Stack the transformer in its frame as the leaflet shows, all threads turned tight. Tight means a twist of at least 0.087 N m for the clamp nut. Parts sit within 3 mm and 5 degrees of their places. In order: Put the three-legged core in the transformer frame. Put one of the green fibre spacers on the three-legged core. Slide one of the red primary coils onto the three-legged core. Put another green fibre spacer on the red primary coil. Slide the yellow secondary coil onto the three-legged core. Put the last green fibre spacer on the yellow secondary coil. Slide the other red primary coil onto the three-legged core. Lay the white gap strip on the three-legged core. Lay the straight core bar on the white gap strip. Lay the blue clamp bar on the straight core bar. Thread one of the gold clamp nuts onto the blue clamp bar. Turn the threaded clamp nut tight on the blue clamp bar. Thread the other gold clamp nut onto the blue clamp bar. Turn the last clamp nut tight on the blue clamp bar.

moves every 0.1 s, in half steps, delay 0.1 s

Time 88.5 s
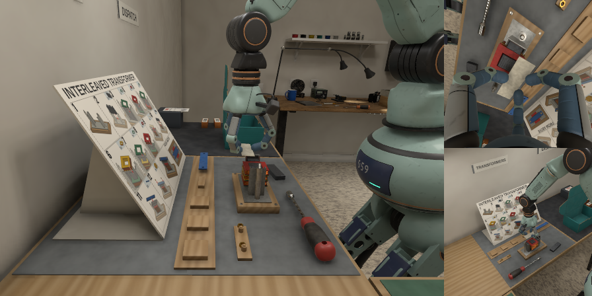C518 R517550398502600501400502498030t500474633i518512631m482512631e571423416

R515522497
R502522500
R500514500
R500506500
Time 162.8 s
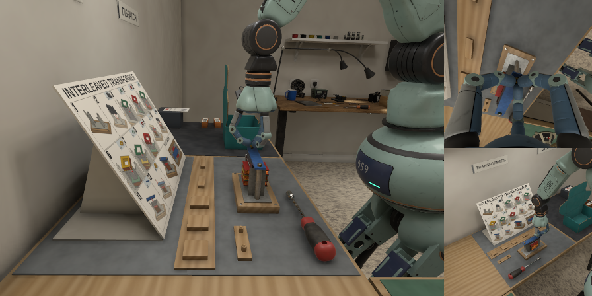C518 R521552413500600500599500490005t500487633i508504632m492505632e573420423

R500502500500522502500t500503498i496499498m504498498
R500502500500548502500t500507495i491496493m508496494
R500500500500576500500t500511492i486493488m513493489
R499500498500596500500t500513490i483491484m517490485
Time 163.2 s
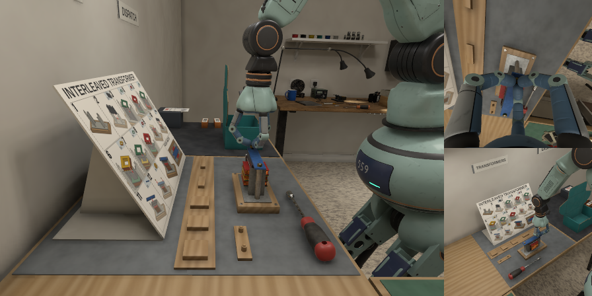C518 R521552413500600500594500466005t500487632i508504632m492505632e573420423

R499500498500606500500t500514489i481490483m518490484
R499500498500608500500
R499500498500606500500
R498502500500606500500i481490482
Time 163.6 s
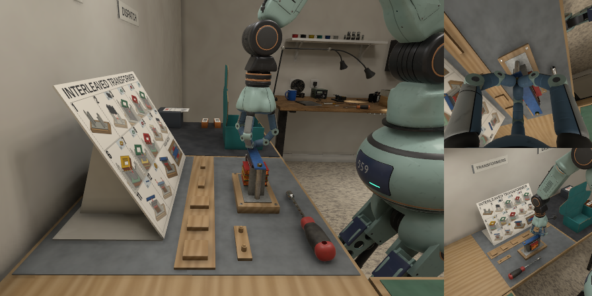C518 R521552412500600500542500409005t500487632i508504633m492505632e573420422

R498502500500608500500
R498502500500610500500
R498502500500608500500
R498502501500608500500
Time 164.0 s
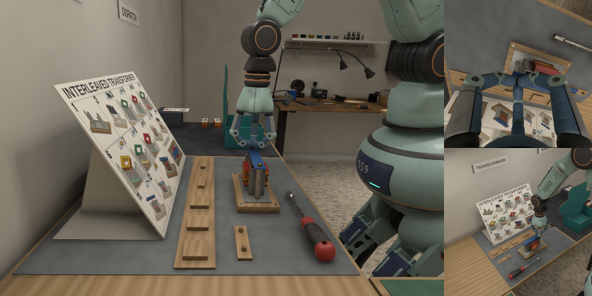C518 R520552412500600500463500407005t500487632i508504633m492505632e573420422

R498502501500610500500
R500502502500608502500
R500502502500608502500
R500502502500608500500
